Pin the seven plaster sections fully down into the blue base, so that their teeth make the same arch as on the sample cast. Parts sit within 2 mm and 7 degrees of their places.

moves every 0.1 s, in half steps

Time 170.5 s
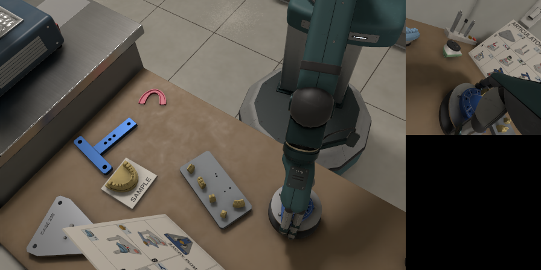C559 R531691318503600500466501406092t520489623i520603625m503589625e558592418

Rt499532502
R494502502499504498500
R496500501497510495500t497532502m501489499
R496500501493516490500
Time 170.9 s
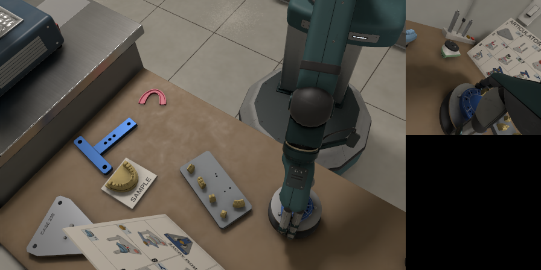C559 R531691318506600498462500408092t517490623i520602625m504590625e558592418

R494502502491524484500
R491502501489530481500
R490502503488532479500t505531503i499478504m500486499
R490502503486532480500
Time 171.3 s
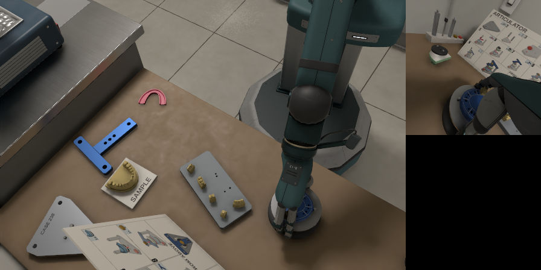C559 R532691317517598488444500417092t510490623i522602626m505591625e558591419

R488502504486532480500t509531503
R489502505487528482500
R489502505489520488500t511532503i496478503
R488502504493512493500
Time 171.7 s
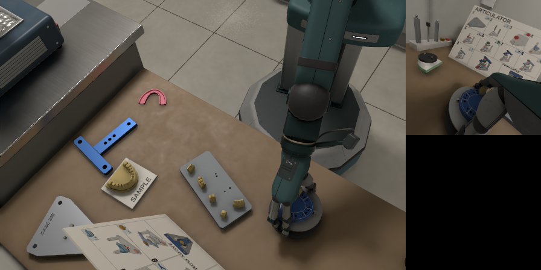C559 R532691317525594477432500427091t512490623i522601626m504590626e558590420

R488502504
hold
Rt510531503i497480503
hold
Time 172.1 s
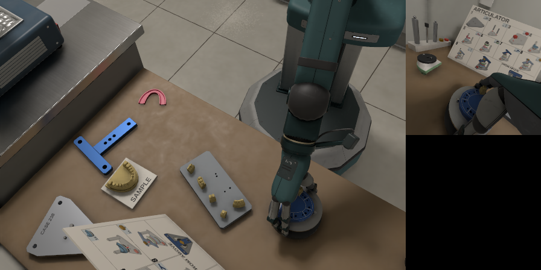C559 R532691317525594476432500427090t514490623i521600626m504590625e558590420

hold
R488502504498506497500
R488502504495512493500
R488502504490516490500
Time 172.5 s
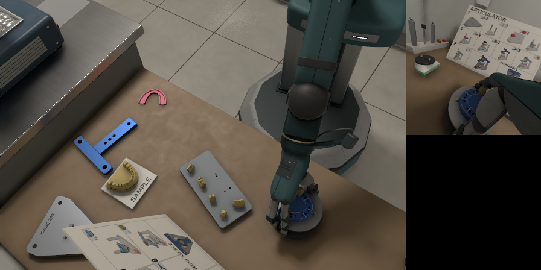C559 R532691317526593474430500429090t515490623i521601626m504589625e558590420

R488502504486520488500
R489502505487518489500
R489502505491514491500
hold
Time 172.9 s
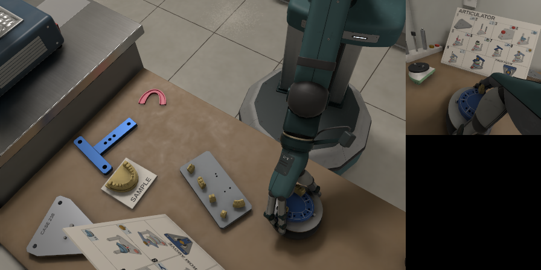C559 R532690317530588463423499437090t515490623i521600626m504589625e558589421

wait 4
Rt503516503i499490502m500495500
Rt499500500i500499500m500499500
Rt500498500i500502499m500502500
Rt500497500i499504499m500504500
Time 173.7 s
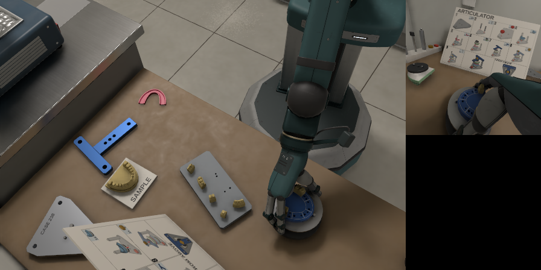C559 R531691317530588463422500437094t515486622i521601626m504590625e558589421

Rt500495498i499511495m500517500
Rt499488493i500518490m500528493
Rt498486490i501514492m500522493
Rt499494495i501506496
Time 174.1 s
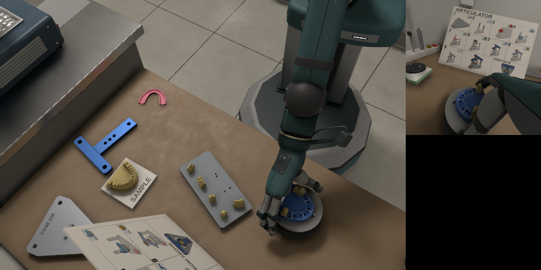C559 R530691317530588463422500438096t515475616i521617617m504614621e558589421

Rt500501500
Rt502503502
Rt502502502
Rt500501501
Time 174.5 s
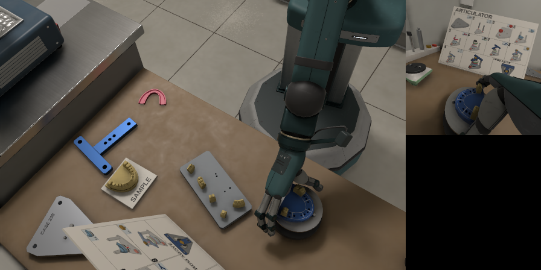C559 R530691317530588463422500438096t516475616i521617617m504617619e558589421

hold
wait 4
R500498500
R500492500
R500478500
